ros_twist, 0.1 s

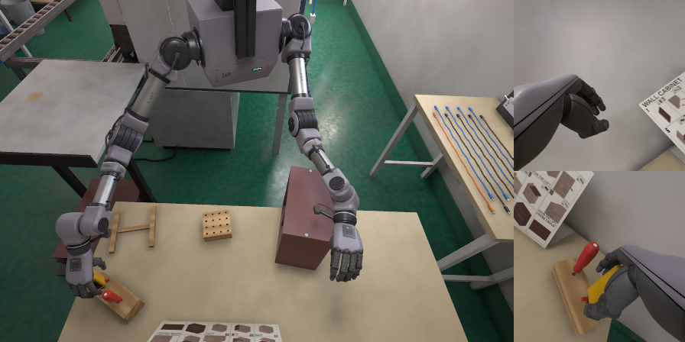R 500 -669 924, 3 3 -100, 95 -30 2, 66, tips 15 6 124, 24 87 125, 5 87 125, -15 89 122, -37 88 109. L 802 4 1126, 62 -41 -67, -56 37 -74, 16, tips 15 -31 124, 22 -62 125, 5 -62 125, -12 -63 122, -32 -64 110. Base. Camera 909 -294 1855, -56 25 -79, 37 93 3

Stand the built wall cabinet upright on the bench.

right_twist: {linear: {x: 0.002, y: -0.001, z: 0.127}, angular: {x: 0.00, y: 0.00, z: 0.00}}
right_gripper: {position: 0.066}
right_thumb: {thumb_x: 0.000, thumb_y: 0.000, thumb_z: 0.000}
right_index: {index_x: 0.000, index_y: 0.000, index_z: 0.000}
right_middle: {middle_x: 0.000, middle_y: 0.000, middle_z: 0.000}
right_ring: {ring_x: 0.003, ring_y: -0.013, ring_z: 0.000}
right_little: {little_x: 0.000, little_y: 0.000, little_z: 0.000}
left_twist: {linear: {x: 0.000, y: 0.000, z: 0.000}, angular: {x: 0.00, y: 0.00, z: 0.00}}
left_gripper: {position: 0.017}
left_thumb: {thumb_x: 0.000, thumb_y: 0.000, thumb_z: 0.000}
left_index: {index_x: 0.000, index_y: 0.000, index_z: 0.000}
left_middle: {middle_x: 0.000, middle_y: 0.000, middle_z: 0.000}
left_ring: {ring_x: 0.000, ring_y: 0.000, ring_z: 0.000}
left_little: {little_x: 0.000, little_y: 0.000, little_z: 0.000}
cmd_vel: {linear: {x: 0.000, y: 0.000}, angular: {z: 0.00}}
